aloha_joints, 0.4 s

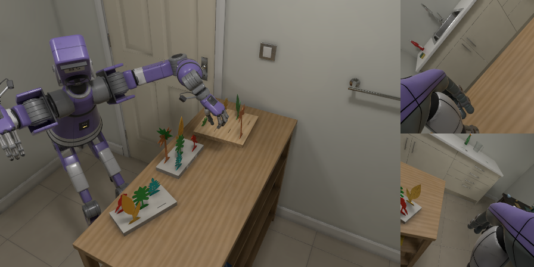R joints 157 78 -69 115 -81 108 -141, 377 -327 357, 0 0 -100, 100 0 0, 96, tips 15 -12 123, 21 106 124, 4 106 125, -13 107 122. L joints 150 71 -103 101 68 -81 42, 548 410 198, -5 19 -98, -96 -27 -1, 20, tips 15 -29 125, 21 -64 126, 4 -64 126, -13 -65 122. Torso joints 361. Base. Camera 1410 -376 1042, -62 50 -61, 63 78 0
[2.610, 1.233, -1.806, 1.769, 1.186, -1.421, 0.726, 0.21, 0.015, -0.029, 0.125, 0.021, -0.064, 0.126, 0.004, -0.064, 0.126, -0.013, -0.065, 0.122, 2.747, 1.353, -1.199, 2.013, -1.416, 1.893, -2.456, 1.00, 0.015, -0.012, 0.123, 0.021, 0.106, 0.124, 0.004, 0.106, 0.125, -0.013, 0.107, 0.122, 0.361, 0.000, 0.000, 0.000]

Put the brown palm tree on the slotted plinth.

[2.609, 1.296, -1.743, 1.535, 1.188, -1.424, 0.505, 0.21, 0.015, -0.029, 0.125, 0.021, -0.064, 0.126, 0.004, -0.064, 0.126, -0.013, -0.066, 0.122, 2.747, 1.353, -1.199, 2.013, -1.416, 1.893, -2.457, 1.00, 0.015, -0.012, 0.123, 0.021, 0.106, 0.124, 0.004, 0.106, 0.125, -0.013, 0.107, 0.122, 0.361, 0.000, 0.000, 0.000]
